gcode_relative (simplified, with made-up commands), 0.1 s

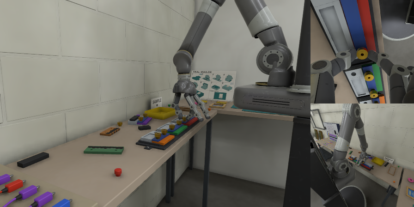R 410 102 856, -5 0 -100, -100 6 5, 21, tips 0 -23 176, 30 111 167, 0 21 178, -30 113 167. Base. Camera -129 963 1085, 64 -75 -17, -76 -65 1

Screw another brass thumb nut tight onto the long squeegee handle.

G91 G1 X0.0 Y0.0 Z0.0 A0.0 B0.0 C0.0 S6.3
